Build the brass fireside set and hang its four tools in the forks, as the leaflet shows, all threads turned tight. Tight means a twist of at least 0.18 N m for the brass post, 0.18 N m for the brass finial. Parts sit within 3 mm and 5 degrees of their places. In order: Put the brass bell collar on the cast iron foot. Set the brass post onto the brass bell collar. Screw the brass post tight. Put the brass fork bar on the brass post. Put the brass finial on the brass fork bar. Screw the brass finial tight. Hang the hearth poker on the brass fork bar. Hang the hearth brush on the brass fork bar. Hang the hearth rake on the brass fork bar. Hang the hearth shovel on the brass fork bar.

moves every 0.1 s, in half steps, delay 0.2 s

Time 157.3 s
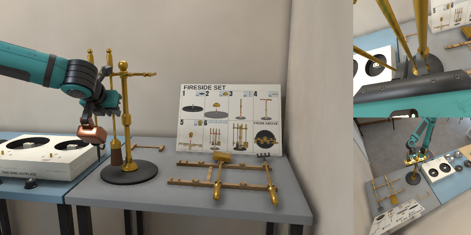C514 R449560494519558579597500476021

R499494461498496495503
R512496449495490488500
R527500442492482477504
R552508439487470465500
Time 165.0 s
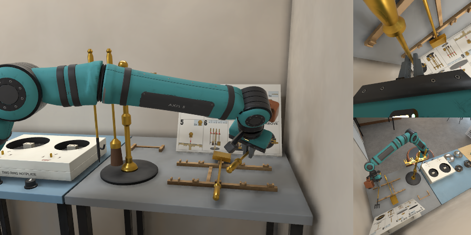C514 R550588475514576563428464559008

R372440496523576563500
R374436492524576564500
R378430485524574564500
R380426482526574565500
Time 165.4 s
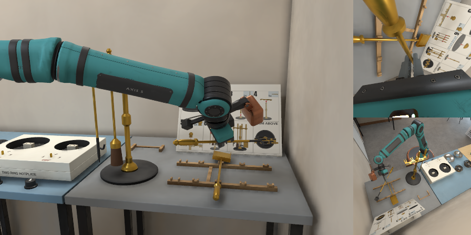C514 R527578475517573566481436575008

R382424478526574565500
R382424478529574564500
R382426478528572566500
R382430483530572567500
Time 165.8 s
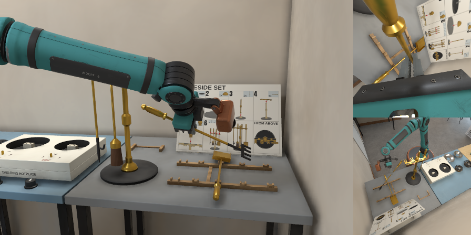C514 R507566472521569569540429558008

R383438488530570567500
R384444495530570567500
R384452503532568566500
R385458510532566566500
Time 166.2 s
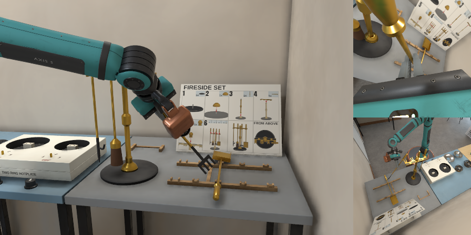C514 R486555470525565572584448518008

R395466517531560560500
R411472524527552554500
R433480530521540541500
R454486534515530531500
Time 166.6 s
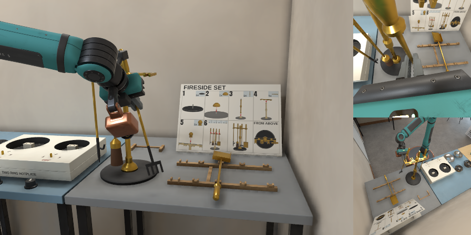C514 R468549473529561573596484476008

R473492533510518519500
R488494530
R498496524
R502496517
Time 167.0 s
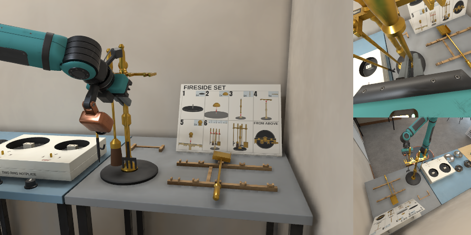C514 R462548479530560574592500462008

R500496509
hold
hold
hold
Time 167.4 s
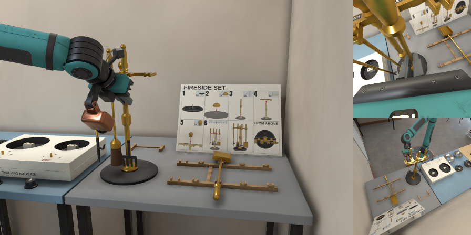C514 R462548481530560574592500462008

hold
R497496501500502500500
R498496504
R499498506
R500498509
R500498512
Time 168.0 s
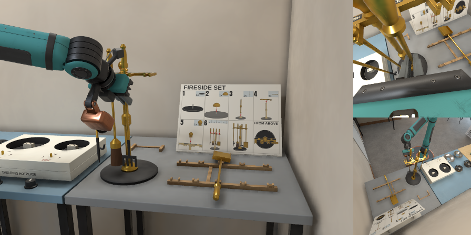C514 R462548482531560574592500461008

R500498512
R500498512
R500498512
R500498512
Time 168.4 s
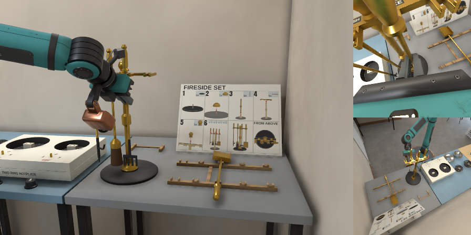C514 R463548484531560573592500461008

R500498512
R500498512
R500496512
R500496512
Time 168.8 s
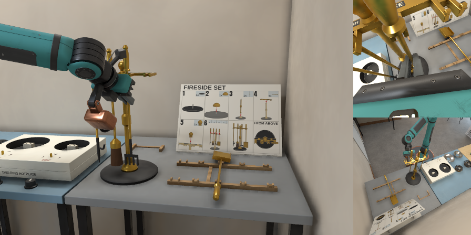C514 R463549486531560573592500461008

R500496512
R500498512
R500498512
R500500509
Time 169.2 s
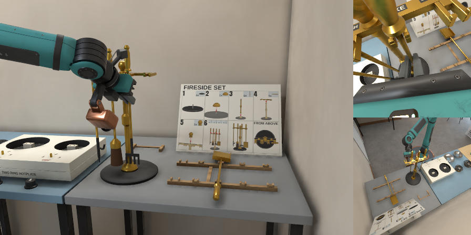C514 R464549489531560573592500461008

R501502507
R498506504
R499508502
R498506499
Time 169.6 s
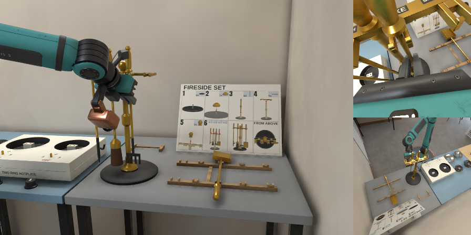C514 R464550490531560573592500461008

R496504498
hold
hold
R498496499
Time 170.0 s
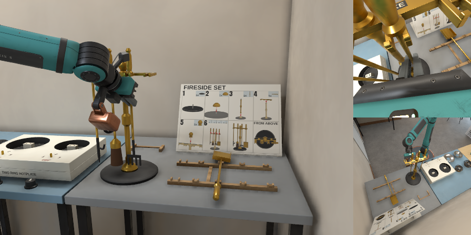C514 R465551491531560574592500461008

hold
hold
hold
R496496498
hold
R496498498500500500512
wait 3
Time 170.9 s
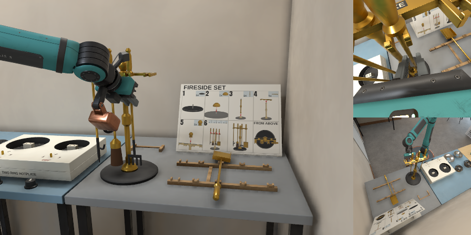C514 R464551491531560573592500461020

hold
hold
R495496493
R494494483501500498503
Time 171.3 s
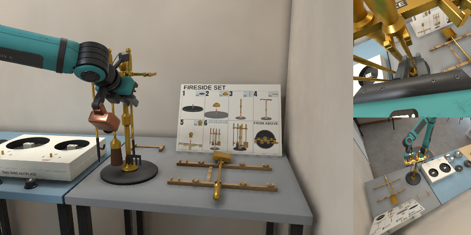C514 R464551491531560573592500461020

R493494467499498497500
R492496452498494495503
R495502431493486487500
R495508413488476475503
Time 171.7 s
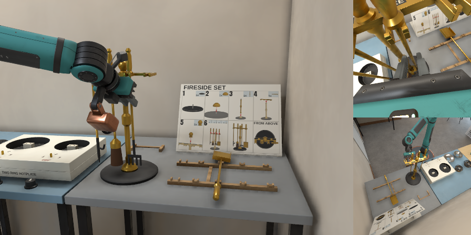C514 R464550486531560574593499462026

R501516395480464462500
R506526389474452452500
R520536397470442442500
R534542414467434436500
